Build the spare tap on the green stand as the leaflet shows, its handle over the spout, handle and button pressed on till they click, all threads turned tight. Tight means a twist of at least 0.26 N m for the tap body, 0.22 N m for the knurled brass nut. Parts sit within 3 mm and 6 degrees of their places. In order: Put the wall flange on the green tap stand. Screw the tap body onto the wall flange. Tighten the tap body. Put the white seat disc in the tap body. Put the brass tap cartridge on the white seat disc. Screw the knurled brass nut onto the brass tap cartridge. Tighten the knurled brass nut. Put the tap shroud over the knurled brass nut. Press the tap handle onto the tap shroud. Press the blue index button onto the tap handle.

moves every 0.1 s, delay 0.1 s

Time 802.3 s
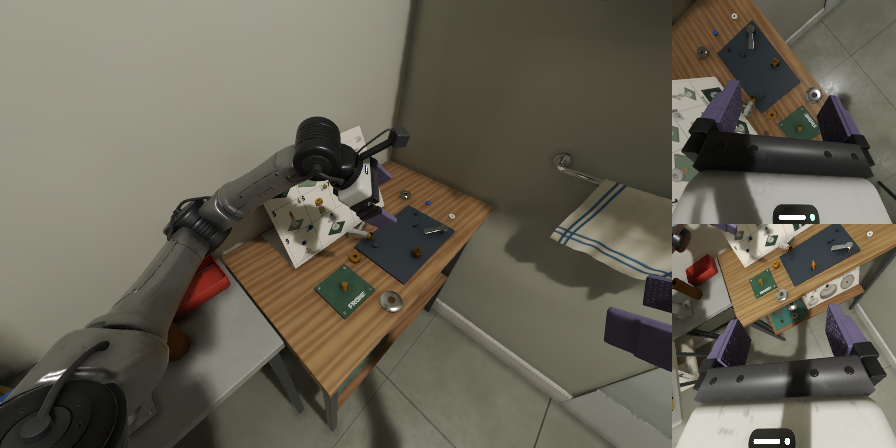C543 R582565284457552574589511545094e604600193 L525578347570569518498527404094e427594344 E547544

hold
L503495497500501500500
L507488493500502500500
L512479488500504500500
L518470483500506500500
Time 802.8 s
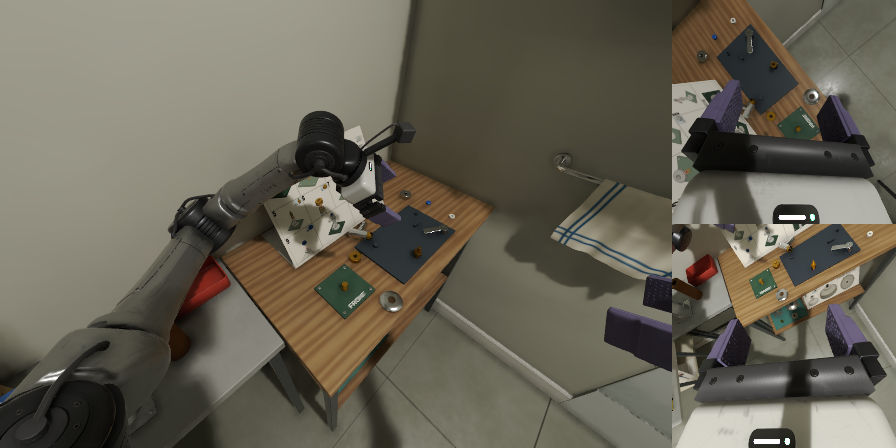C543 R582565284457552574589511545094e604600193 L527575345570569516496527404094e429593344 E547544

L521462478500507500500
L523458475500507500500
L523457474500507500500
L522457473500508500500
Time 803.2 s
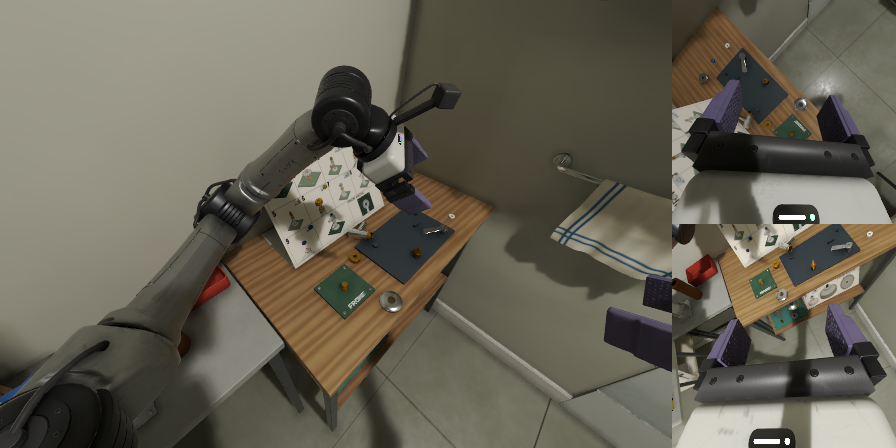C543 R582565284457552574589511545094e604600193 L536558335571569509486526405094e445585345 E547544

L521457472500508500500
L521457471500508500500
L520457470500508500500
L519457470500508499500
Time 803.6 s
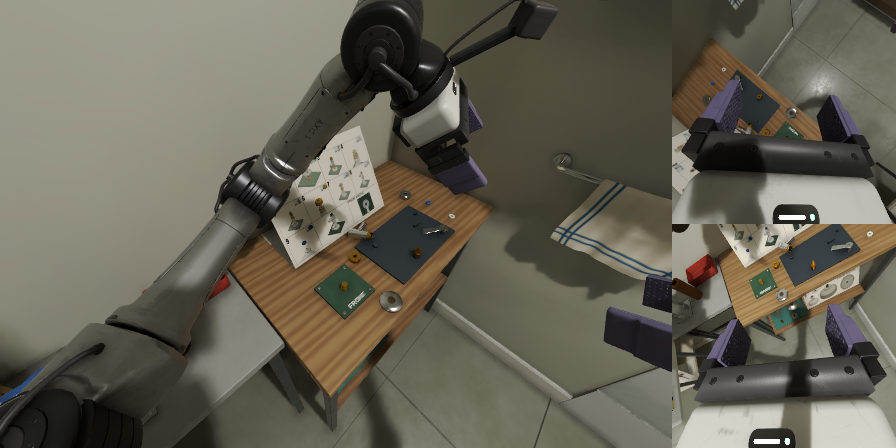C543 R582565284457552574589511545094e604600193 L546540323572570500474526407094e462572343 E547544

L516462473500507499500
L513469478500506500500
L508480486
L503492494
